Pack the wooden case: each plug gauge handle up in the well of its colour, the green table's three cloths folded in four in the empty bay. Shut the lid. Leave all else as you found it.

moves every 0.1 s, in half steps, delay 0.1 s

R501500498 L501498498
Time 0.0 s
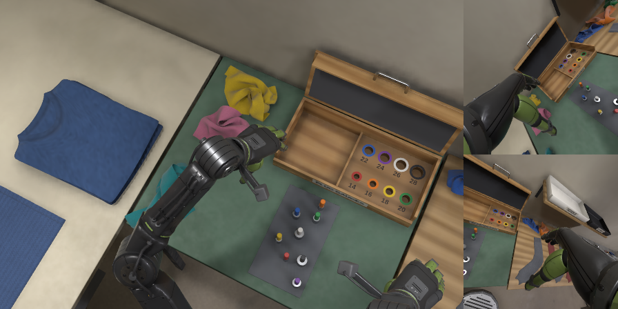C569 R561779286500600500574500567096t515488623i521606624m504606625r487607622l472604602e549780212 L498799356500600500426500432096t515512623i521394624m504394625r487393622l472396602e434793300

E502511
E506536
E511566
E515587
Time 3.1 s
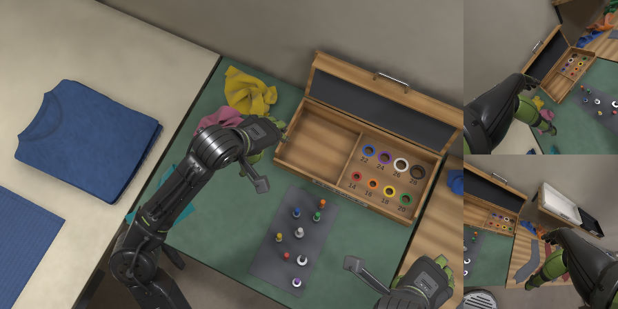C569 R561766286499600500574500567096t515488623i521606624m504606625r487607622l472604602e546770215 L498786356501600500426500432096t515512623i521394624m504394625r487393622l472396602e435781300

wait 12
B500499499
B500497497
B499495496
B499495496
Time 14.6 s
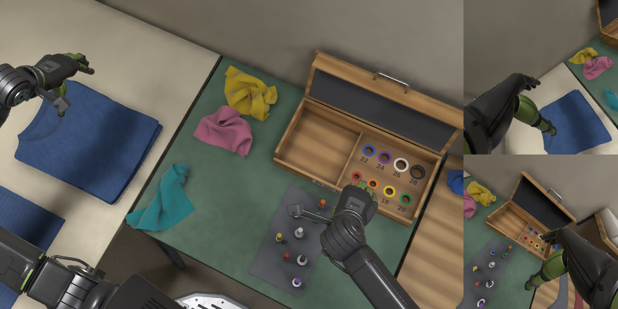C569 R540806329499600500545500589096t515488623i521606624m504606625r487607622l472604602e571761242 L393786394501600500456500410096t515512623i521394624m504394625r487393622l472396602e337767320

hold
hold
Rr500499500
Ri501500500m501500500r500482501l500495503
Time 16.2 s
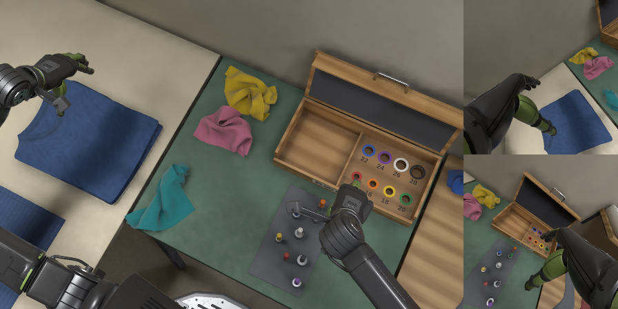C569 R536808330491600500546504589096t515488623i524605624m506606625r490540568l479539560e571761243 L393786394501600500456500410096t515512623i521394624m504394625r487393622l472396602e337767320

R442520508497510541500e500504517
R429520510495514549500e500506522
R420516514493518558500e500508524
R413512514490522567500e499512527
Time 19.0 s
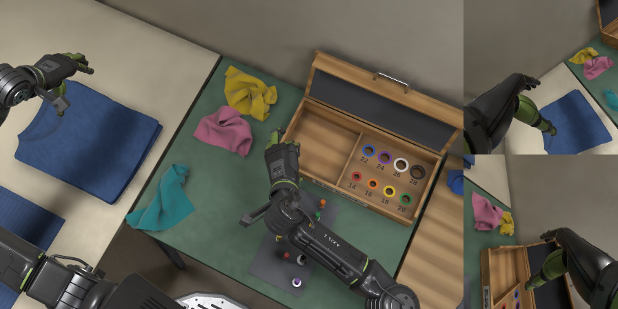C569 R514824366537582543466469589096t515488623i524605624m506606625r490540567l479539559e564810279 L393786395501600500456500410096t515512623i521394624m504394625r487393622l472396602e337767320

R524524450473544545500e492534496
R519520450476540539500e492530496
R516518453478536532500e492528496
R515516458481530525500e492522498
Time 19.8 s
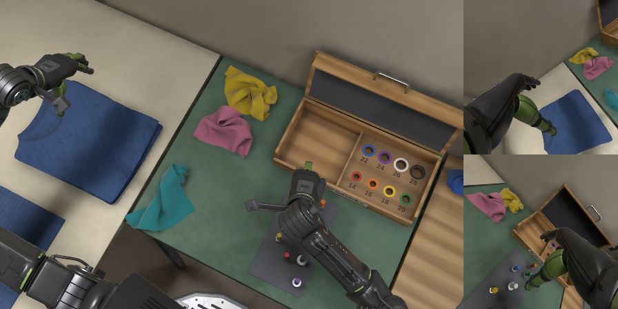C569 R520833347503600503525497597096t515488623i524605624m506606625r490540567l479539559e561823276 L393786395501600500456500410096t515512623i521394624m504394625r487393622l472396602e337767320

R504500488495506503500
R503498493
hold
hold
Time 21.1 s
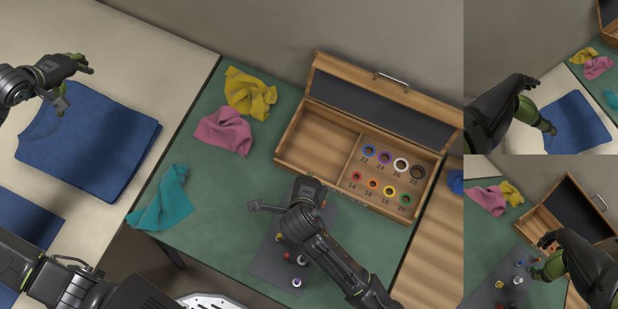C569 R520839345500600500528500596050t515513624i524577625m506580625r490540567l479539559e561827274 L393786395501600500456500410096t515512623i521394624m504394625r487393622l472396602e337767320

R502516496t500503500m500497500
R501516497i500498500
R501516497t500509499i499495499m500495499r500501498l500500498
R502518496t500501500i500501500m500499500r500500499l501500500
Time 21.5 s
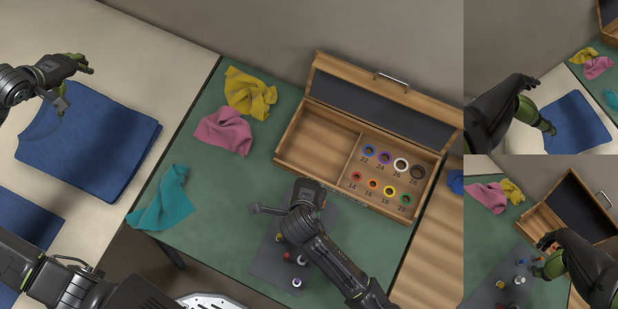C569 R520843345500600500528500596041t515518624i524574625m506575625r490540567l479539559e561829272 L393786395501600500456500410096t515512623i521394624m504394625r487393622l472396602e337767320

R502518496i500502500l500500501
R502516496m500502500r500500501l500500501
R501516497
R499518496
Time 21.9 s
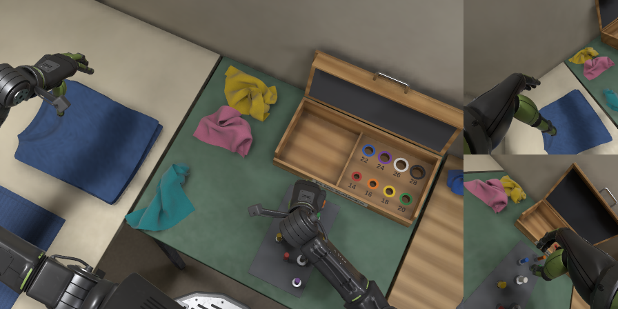C569 R520847345500600500528500596039t515520624i524574625m506573625r490540566l479539560e561831270 L393786395501600500456500410096t515512623i521394624m504394625r487393622l472396602e337767320

R499516496
R502514496501500502500
R503512498
R501510497
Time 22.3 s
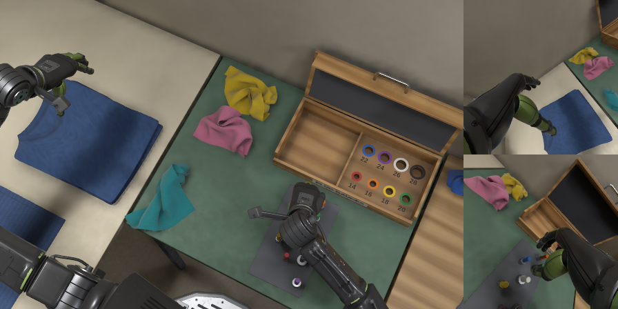C569 R520851344500600500528500596040t515520624i524574625m506574625r490540566l479539559e561833268 L393786395501600500456500410096t515512623i521394624m504394625r487393622l472396602e337767320

R501506497
hold
hold
hold
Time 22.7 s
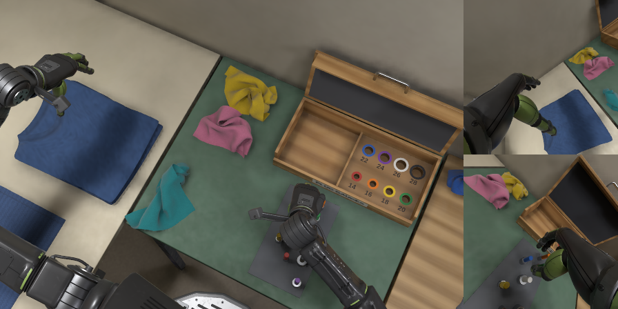C569 R520853344500600500528500596040t515520624i524574625m506574625r490540566l479539559e561833267 L393786395501600500456500410096t515512623i521394624m504394625r487393622l472396602e337767320

R501500497
R501506497
R501510497
R502510499
R500510500
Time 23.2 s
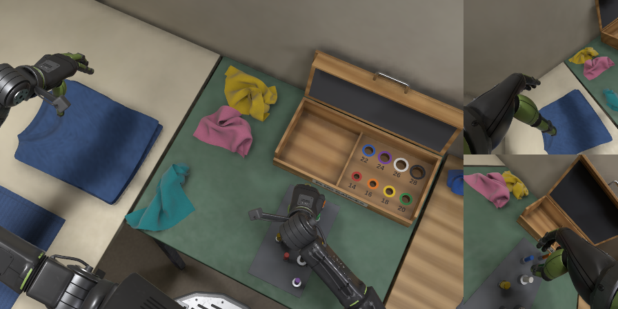C569 R520854344500600500528500596040t515520624i524574625m506574625r490540566l479539559e561834267 L393786395501600500456500410096t515512623i521394624m504394625r487393622l472396602e337767320

R499510498
R499508498
R499508498
R499510498
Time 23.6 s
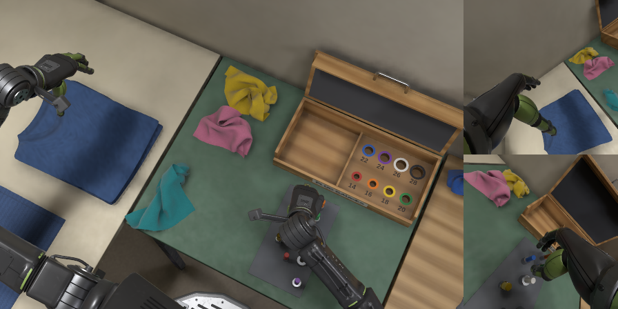C569 R520857345500600500528500596040t515520624i524574625m506574625r490540566l479539559e560835266 L393786395501600500456500410096t515512623i521394624m504394625r487393622l472396602e337767320

R502510499
R502508499
R501508497
R501510497
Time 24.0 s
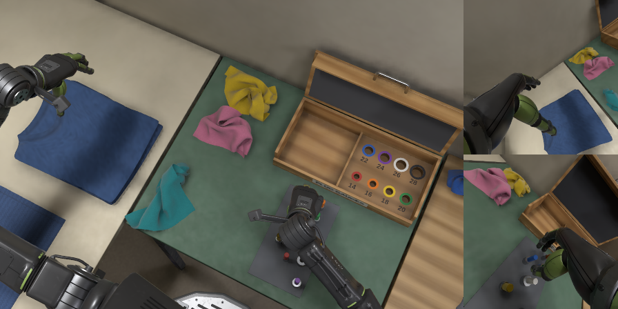C569 R520859345500600500528500596040t515520624i524574625m506574625r490540566l479539559e560836266 L393786395501600500456500410096t515512623i521394624m504394625r487393622l472396602e337767320

R501510497
R501510497
R502510499
R502510499
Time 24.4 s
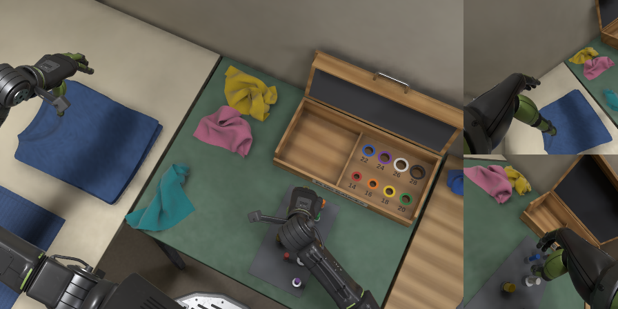C569 R520862345500600500528500596040t515520624i524574625m506574625r490540566l479539559e560837265 L393786395501600500456500410096t515512623i521394624m504394625r487393622l472396602e337767320

R501510497
R501510497
R501508497
R501508497
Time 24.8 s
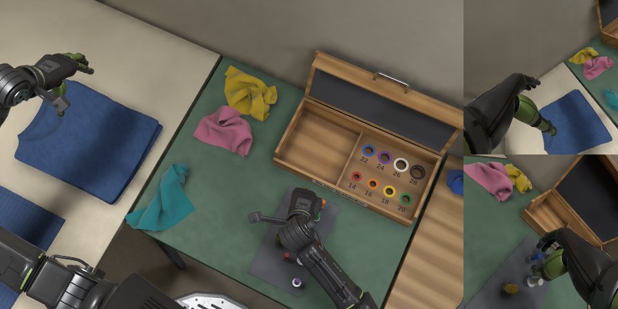C569 R520864345500600500529500596040t515520624i524574625m506574625r490540566l479539559e559838264 L393786395501600500456500410096t515512623i521394624m504394625r487393622l472396602e337767320

R501508497
R501506497
hold
hold
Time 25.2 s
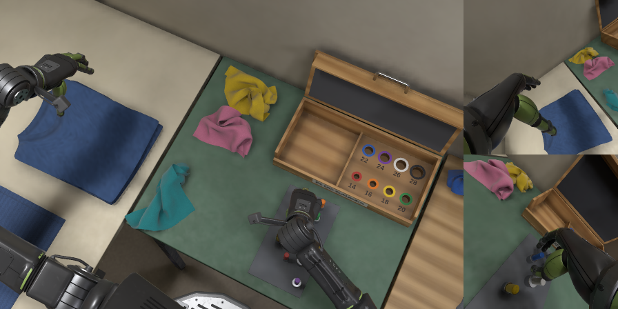C569 R520866345500600500528500596040t515520624i524574625m506574625r490540566l479539559e559839263 L393786395501600500456500410096t515512623i521394624m504394625r487393622l472396602e337767320

hold
Rt500506500i500495500m500496500
hold
Ri500495500m500496500
Rt500505500i500495500m500496500
Rt500504500i500495500m500496500
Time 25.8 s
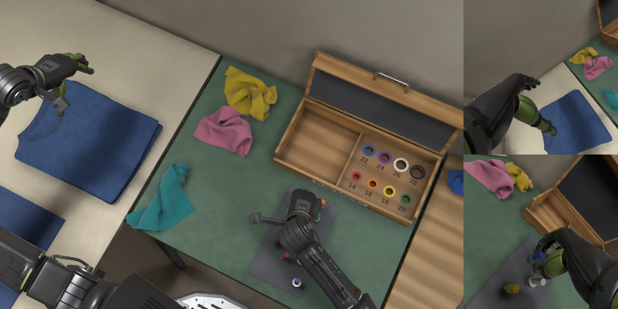C569 R520866345500600500528500596031t515524625i524570625m506571625r490540566l479539559e559839263 L393786395501600500456500410096t515512623i521394624m504394625r487393622l472396602e337767320

Rt500504500i500495500m500496500
Rt500504500i500495500m500496500
Rt500504500i500495500m500496500
Rt500504500i500495500m500496500
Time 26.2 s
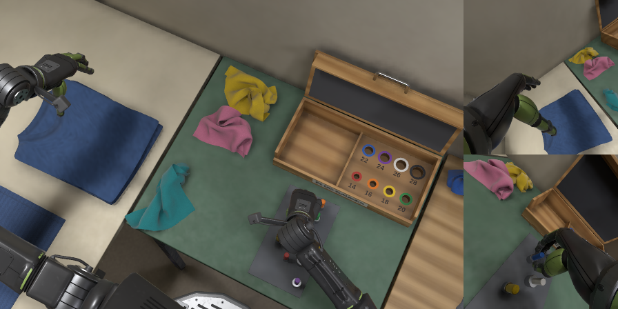C569 R520866345500600500528500596020t515530625i524564625m506566625r490540566l479539559e559839263 L393786395501600500456500410096t515512623i521394624m504394625r487393622l472396602e337767320

Rt500505500i500495500m500496500
Rt500505500i500495500m500496500
Rt500505500i500495500m500495500
Rt500505500i500494500m500495500
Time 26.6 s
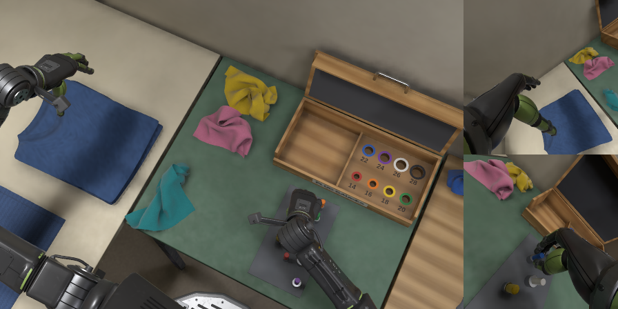C569 R520866345500600500528500596009t515535625i524558626m506561625r490540566l479539559e559839263 L393786395501600500456500410096t515512623i521394624m504394625r487393622l472396602e337767320

Rt499500500i500494500m501500500
Rt500510497i499496498m500496498r500500499
Rt502520492i498493496m500491496r500500497l501500498
Rt503526489i497492495m499488494
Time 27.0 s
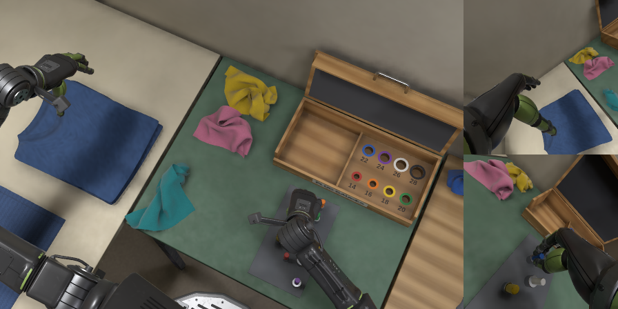C569 R520866345500600500528500596005t515536625i524553626m506559625r490540566l479539559e559839263 L393786395501600500456500410096t515512623i521394624m504394625r487393622l472396602e337767320

Rt502519492i498494497m499490495r500500497l501500497
Ri498494498m499488495r500500497
Rm500487494r500500497l501500497
Rr500500497
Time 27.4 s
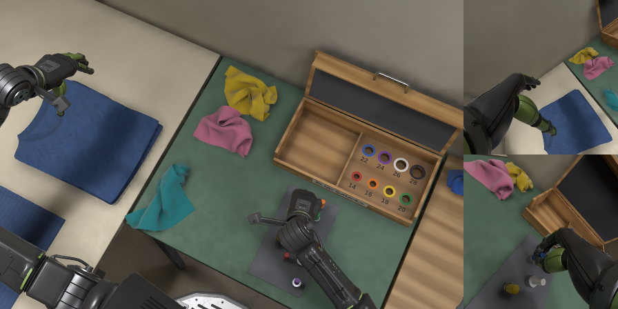C569 R520866345500600500528500596001t516540624i523552625m506560626r490540562l479539556e559839263 L393786395501600500456500410096t515512623i521394624m504394625r487393622l472396602e337767320

hold
Rr500501497l500500498
hold
hold
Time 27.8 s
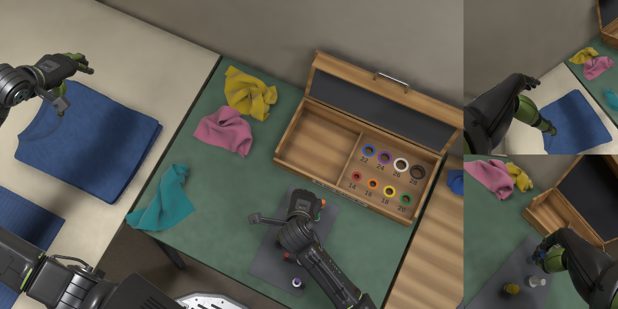C569 R520866345500600500528500596001t515540624i523552625m507560626r490540560l479539554e559839263 L393786395501600500456500410096t515512623i521394624m504394625r487393622l472396602e337767320

Rr499501498l500501499
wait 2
R501486497r500501499l500501499
R501474497
R502458499500498500500
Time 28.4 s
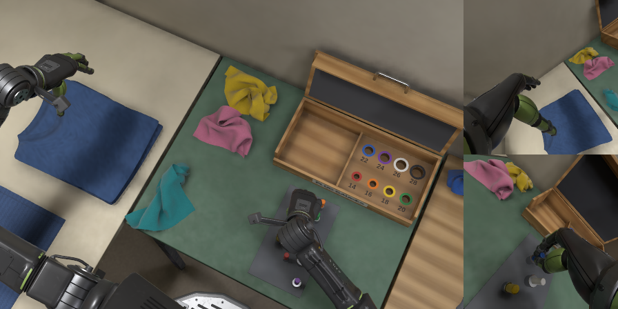C569 R520865345500600500529500596001t515540624i523552625m507560626r490541557l478540552e559839263 L393786395501600500456500410096t515512623i521394624m504394625r487393622l472396602e337767320

R502446499
R501434497499500498500t502520492i499493497m498485493r500501499l500501499e506468527
R502428499t503523490i498492496m498484491e506464530
R510428508500502500500t503525489i498491496m499483491e506462530
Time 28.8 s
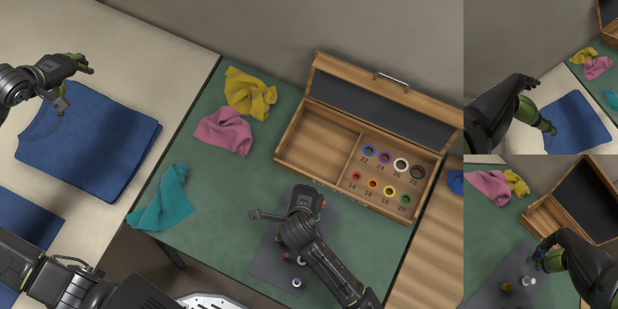C569 R520855345500600500528500596001t515540624i523552625m506560626r490542556l478541551e560834267 L393786395501600500456500410096t515512623i521394624m504394625r487393622l472396602e337767320

R521438517500504500500t501523489e504468527
R538458527500504500500t500521490i498490496
R550482538500504500500
R558494543500506500500
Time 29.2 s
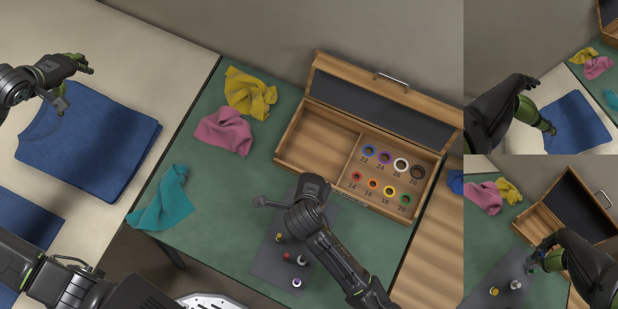C569 R524842349500600499530500595000t517542623i524550624m506560626r490543555l478542550e561827273 L393786395501600500456500410096t515512623i521394624m504394625r487393622l472396602e337767320

R557498544500506500500
R558498545502506499500
R557498544503508501500
R557498544503508501500
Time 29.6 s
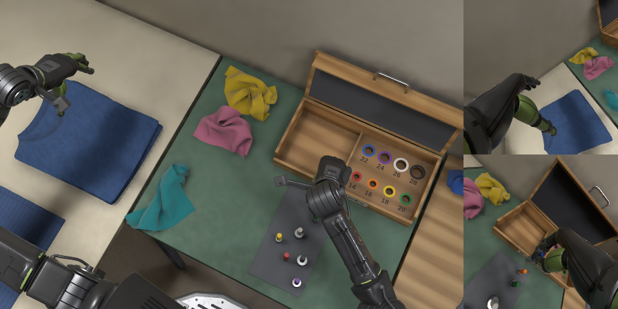C569 R537842359500600499534501594000t517541623i524549624m506560625r490543555l478542550e561825275 L393786395501600500456500410096t515512623i521394624m504394625r487393622l472396602e337767320

R557498544502506499500
R557500544502506499500
R555502545502506499500
R554510543502506499500
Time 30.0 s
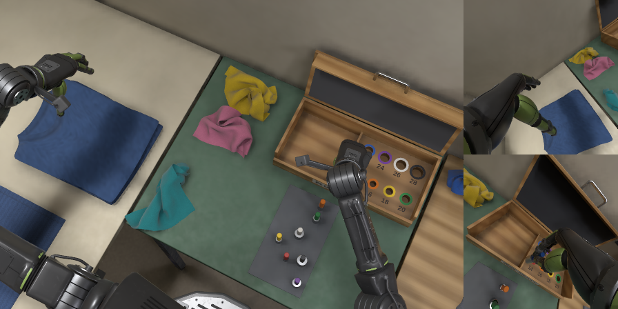C569 R549843369500600499539501592000t517541623i524549624m506560625r490543555l478542550e560822279 L393786395501600500456500410096t515512623i521394624m504394625r487393622l472396602e337767320

R552518544502506499500
R549524544
R545528542502502499500t499522490i496492496m499482490
R540528538502504499500
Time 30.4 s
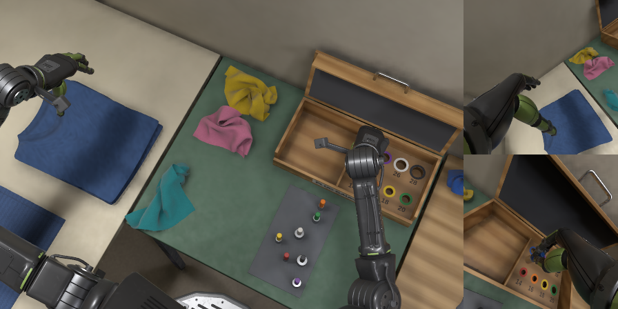C569 R560847380500600499542501591000t517541623i524549624m506560625r490543555l478542550e556819284 L393786395501600500456500410096t515512623i521394624m504394625r487393622l472396602e337767320

R535524534
R527516525502502499500t500521490m499483491
R517510515
R509504506m499481490
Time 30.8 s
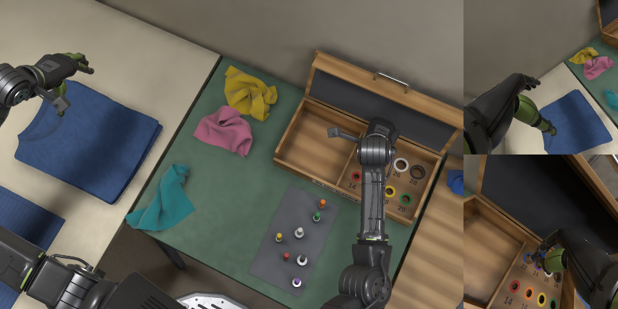C569 R568852388500600499544501590000t515541623i522548623m506561626r490543555l478542550e551817291 L393786395501600500456500410096t515512623i521394624m504394625r487393622l472396602e337767320

hold
hold
Rt503523490i499495498
Rt505523490i500497498m497479489
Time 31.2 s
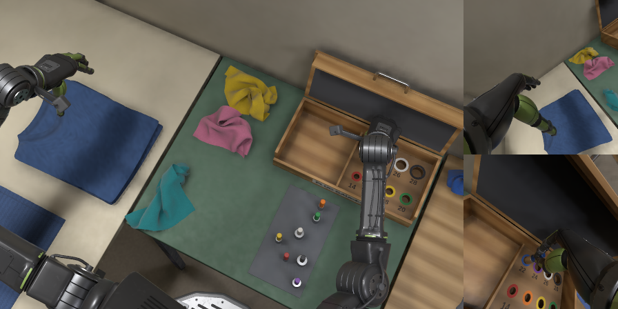C569 R569853389500600499544501590000t513540623i521546622m508561626r490543555l478542550e551816292 L393786395501600500456500410096t515512623i521394624m504394625r487393622l472396602e337767320

Rt505522490i499495497
R501500497502500499500
R501502497502500496500
R501506497502500496500m503483491
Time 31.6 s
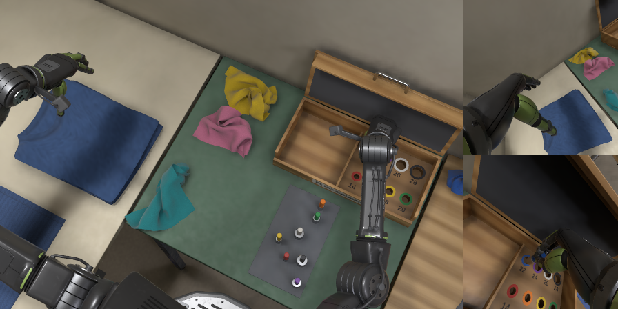C569 R569853389500600500544500590000t514541623i522547623m502559625r490543555l478542550e551816291 L393786395501600500456500410096t515512623i521394624m504394625r487393622l472396602e337767320

R502508499504500495500
R502510499504500492500
R502512499504500492500t504524489m505488495
R502512499504500495500
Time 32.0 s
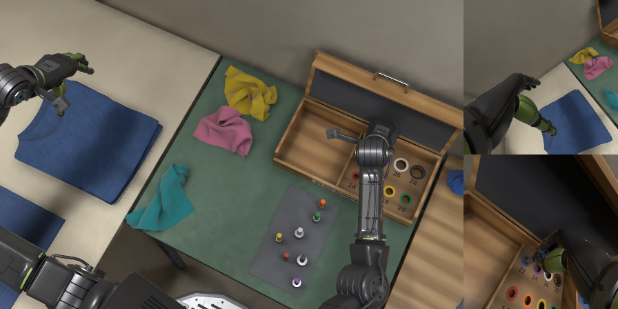C569 R570856389505600502544496590000t514541623i521548623m500557624r490543555l478542550e551819290 L393786395501600500456500410096t515512623i521394624m504394625r487393622l472396602e337767320

R501512497504500495500
R501510497m502485492
R501506497
R501502497
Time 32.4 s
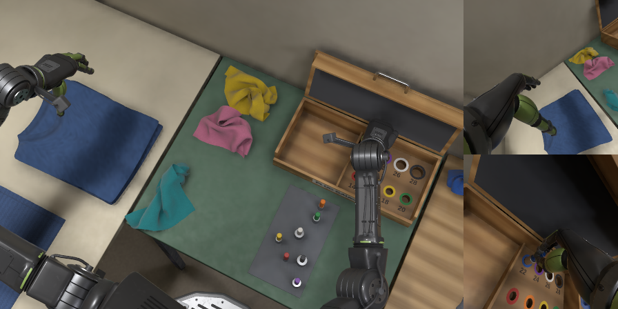C569 R570859389509600504544492590000t513542623i522548623m504561627r490543555l478542550e551821289 L393786395501600500456500410096t515512623i521394624m504394625r487393622l472396602e337767320

hold
R501498497
hold
Rt506523489m502483491
hold
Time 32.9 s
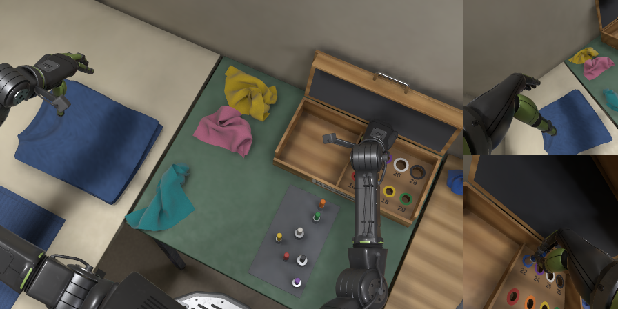C569 R570859389509600504544492590000t514542623i522548623m503560626r490543555l478542550e551821289 L393786395501600500456500410096t515512623i521394624m504394625r487393622l472396602e337767320

R501498497
R501500497
R501504497
R501504497t508523490m499480490
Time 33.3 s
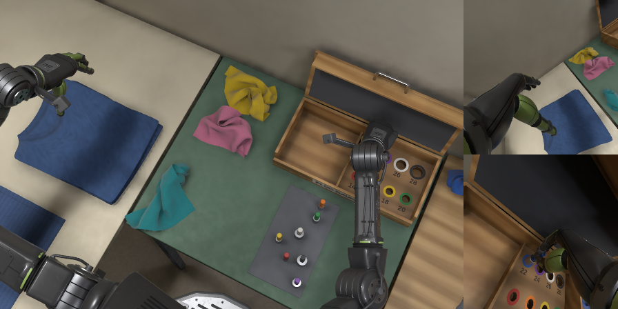C569 R570860390509600504544492590000t513542623i522547622m506562627r490543555l478542550e551821289 L393786395501600500456500410096t515512623i521394624m504394625r487393622l472396602e337767320

R499504496
R499508496e502498499
R501512497
R501498497t509524489
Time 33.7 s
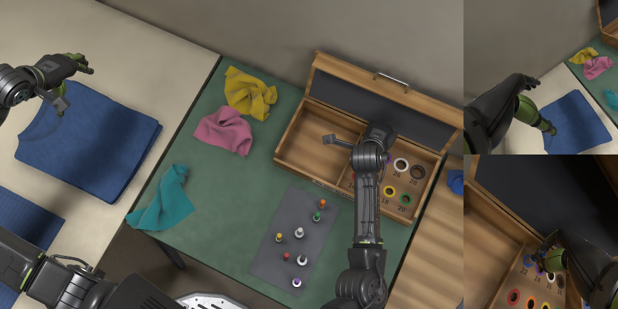C569 R570860390509599505544492590000t513542623i521546622m507562627r490543555l478542550e551821289 L393786394501600500456500410096t515512623i521394624m504394625r487393622l472396602e337767320

hold
Rt510524489
Rt506524489
hold
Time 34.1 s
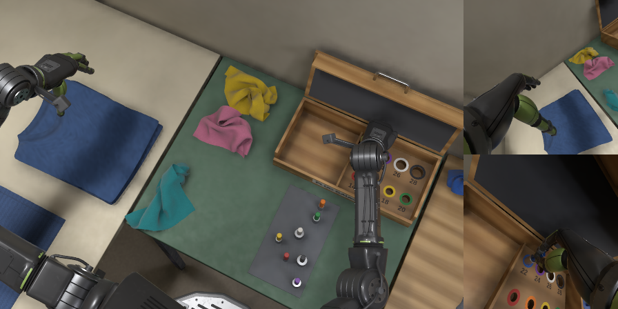C569 R570860390509600504544492590000t513542623i521546622m507562627r490543555l478542550e551821289 L393786395501600500456500410096t515512623i521394624m504394625r487393622l472396602e337767320

Rt507525488m498481490
hold
R502496496
hold
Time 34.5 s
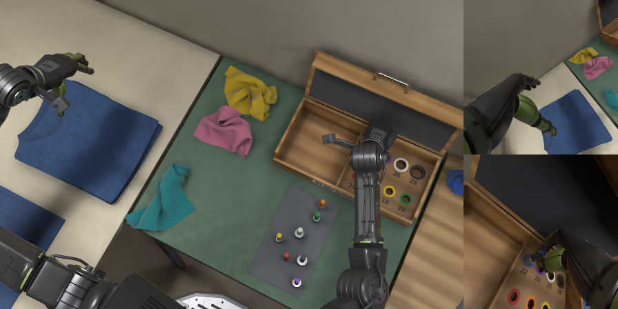C569 R570860389509600504544492590000t513542623i521547622m505561626r490543555l478542550e551821289 L393786394501600500456500410096t515512623i521394624m504394625r487393622l472396602e337767320

R505496497
hold
R502498496
R501502497
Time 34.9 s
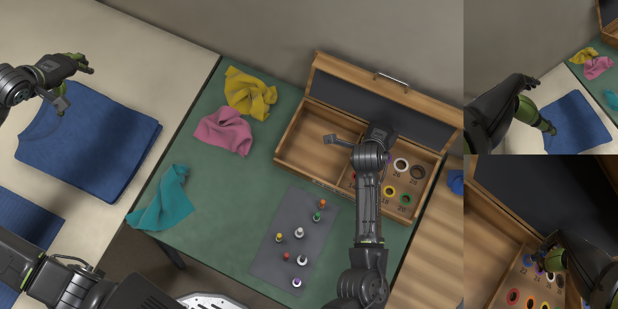C569 R570860389509600504544493590000t513542623i522548623m504561626r490543555l478542550e551821289 L393786395501600500456500410096t515512623i521394624m504394625r487393622l472396602e337767320

R501504497
R501504497
R501504497t508524489
R501504497
